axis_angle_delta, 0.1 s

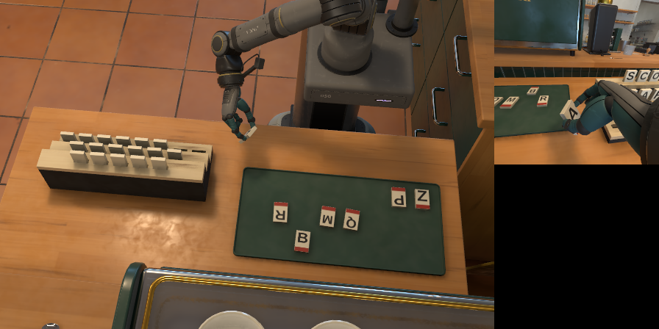R 361 -237 118, 37 57 -73, 88 -47 8, 18, tips 12 19 104, 13 60 105, 6 38 52. Base. Camera 1170 -150 1334, -51 -6 -86, -10 100 -1

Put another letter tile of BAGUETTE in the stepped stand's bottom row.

position: -0.2 -5.6 0.0; rotation: 0.32 -0.31 -0.90 20.6; gripper: 0.2; thumb: 0.1 2.1 -0.6; index: 0.2 -2.0 -0.6; middle: 0.0 -0.1 0.1
base: 0.0 0.0 0.0
